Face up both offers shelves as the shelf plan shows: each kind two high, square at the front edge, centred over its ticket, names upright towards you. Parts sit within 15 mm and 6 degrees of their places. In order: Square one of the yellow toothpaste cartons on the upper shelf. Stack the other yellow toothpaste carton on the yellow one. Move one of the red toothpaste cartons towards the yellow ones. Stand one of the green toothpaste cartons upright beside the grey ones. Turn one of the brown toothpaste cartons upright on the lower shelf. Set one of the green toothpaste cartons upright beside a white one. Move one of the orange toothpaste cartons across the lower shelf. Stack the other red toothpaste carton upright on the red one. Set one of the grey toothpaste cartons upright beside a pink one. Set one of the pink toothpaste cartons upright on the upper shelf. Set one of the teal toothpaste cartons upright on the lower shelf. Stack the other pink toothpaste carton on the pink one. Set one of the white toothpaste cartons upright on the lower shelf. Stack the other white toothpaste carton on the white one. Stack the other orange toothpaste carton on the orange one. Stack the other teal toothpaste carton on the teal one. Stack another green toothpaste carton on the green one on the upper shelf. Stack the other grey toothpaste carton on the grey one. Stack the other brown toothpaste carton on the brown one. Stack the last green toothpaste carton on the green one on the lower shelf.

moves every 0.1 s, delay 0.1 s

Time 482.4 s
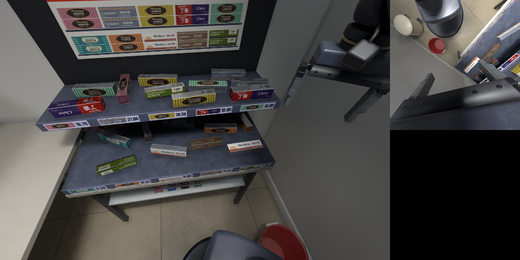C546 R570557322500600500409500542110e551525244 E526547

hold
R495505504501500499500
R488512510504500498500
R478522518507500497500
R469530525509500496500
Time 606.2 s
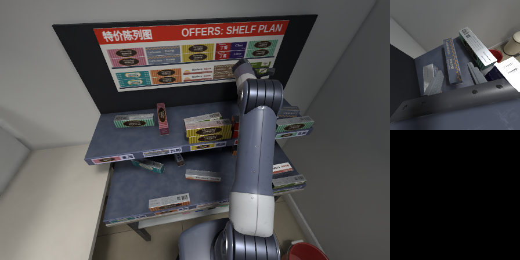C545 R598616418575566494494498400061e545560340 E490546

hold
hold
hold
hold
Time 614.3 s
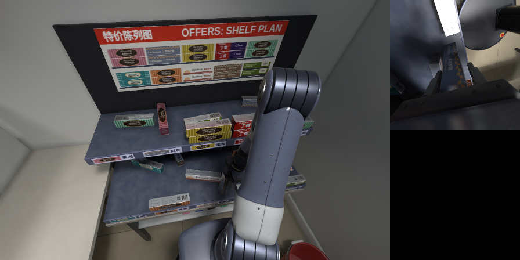C545 R541682344480598495518499402061e549544323 E490546

R499499500504500481500
R499500500503500484500
R499501499502500485500
R499501499502500485500
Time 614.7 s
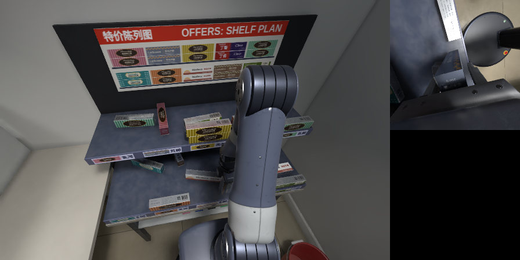C545 R540682344508600501518499402061e537542321 E490546

R500501499503501484500
R500502499504501480500
R499503499504500476500
R499504500505500473500
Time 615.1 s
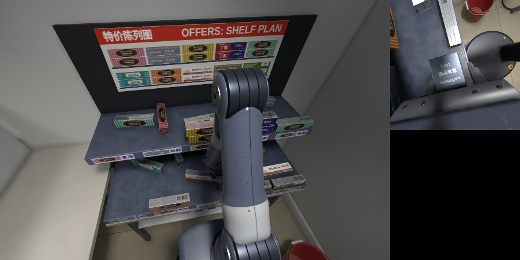C545 R540683344535593505517499402061e525544324 E490546

R500505501506500471500
R501506501506500471500
R502506500506500471500
R504506500505500472500
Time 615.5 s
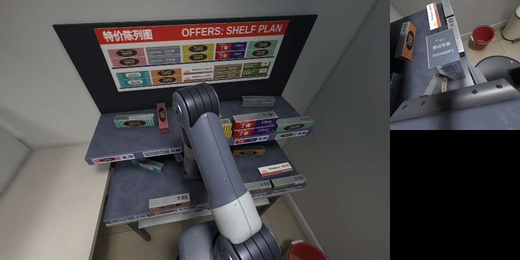C545 R540685344571569513518500402061e504558331 E490546

R505506500504500474500
R505505500504500479500
R505503499503500484460
R504501499501500491460
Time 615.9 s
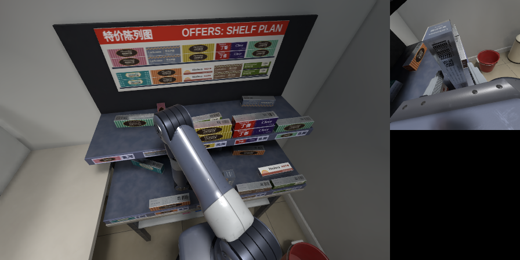C545 R541687344591539516518500402061e488578336 E490546

R503501500500500497460
R502500500500500500460
R501500499500500500460
hold
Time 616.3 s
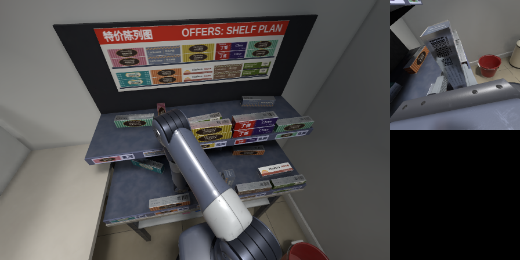C545 R542687344593534516517500402037e486583338 E490546

hold
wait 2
R498490499500500503500
R493479499499500506500
R482472499497500512500
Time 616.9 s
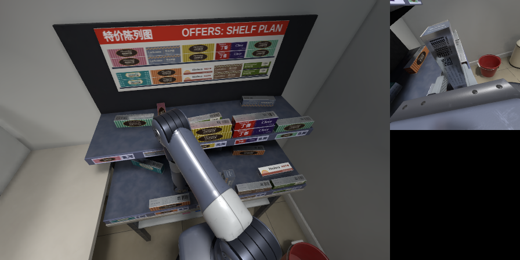C545 R542687344593534516517500402037e486581337 E490546

R471469498496501518500
R463466497495502524500
R458464497494501528500
R455463497493501529500
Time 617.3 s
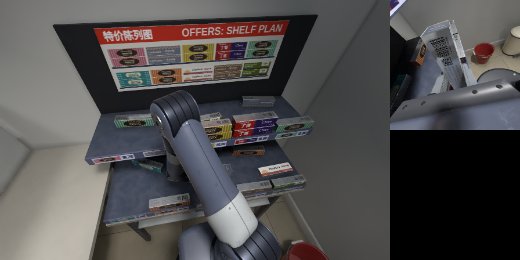C545 R530673343580559513517499401037e494556323 E490546

R453462498493501529500
R452462500494501530500
R451461502494501530500
R451461505494501530500
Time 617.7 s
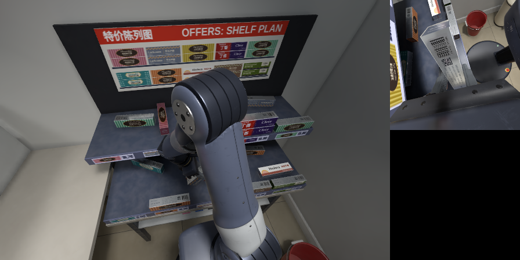C545 R512659342552585506517496402037e511536302 E490546

R449460509494501530500
R448459515495501530500
R450461522495501529500
R454466529496501526500
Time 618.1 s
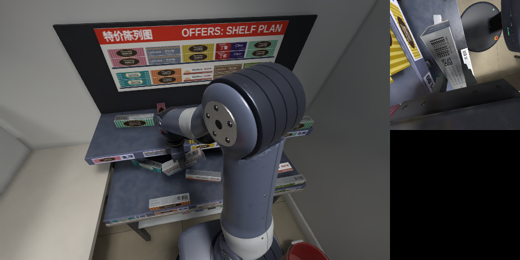C545 R487640346505600496518496402037e521530293 E490546

R460475533498501522500
R470485531500501516500
R480493526500501510500
R490498516
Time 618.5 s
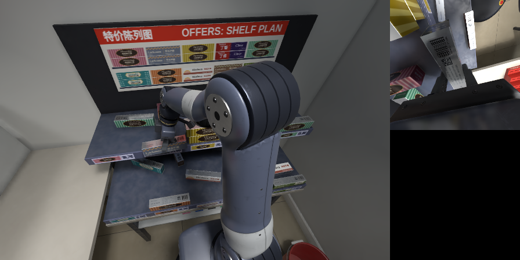C545 R469629358473596493518498402037e521532298 E490546

hold
hold
R501499499
hold
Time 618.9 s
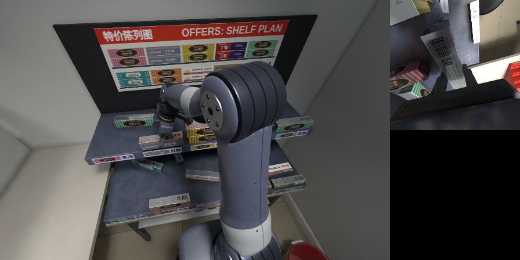C545 R466628362469595492518498402037e520533301 E490546

hold
hold
R502499499
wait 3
R497502507501500502500
R493507513501500503500
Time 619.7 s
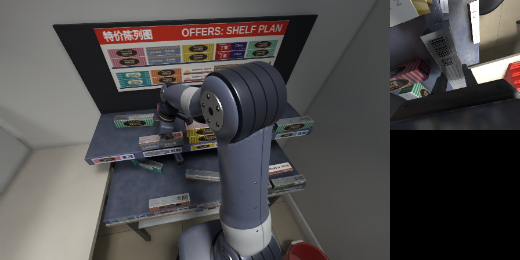C545 R466628362469595492518498402037e520533301 E490546

R495512511
R499513505500500501500
R501509500
R501506499500500500518
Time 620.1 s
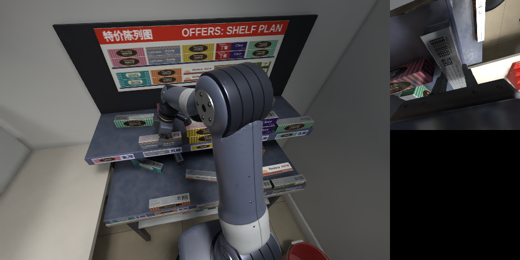C545 R464632366467594493518499402037e518535306 E490546

hold
hold
hold
hold
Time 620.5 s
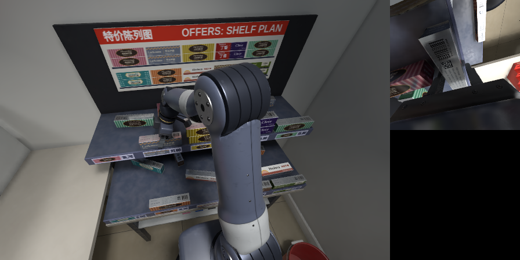C545 R464634366467594493518499402055e518536306 E490546

hold
hold
hold
R504487500500502500500
R506475501500504500500
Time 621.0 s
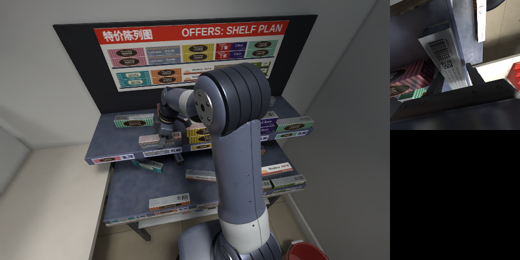C545 R464634366467594493518499402055e518536306 E490546

R505466502499512498500
R504464505498521495508
R503467510498531494500
R502474515498538494500
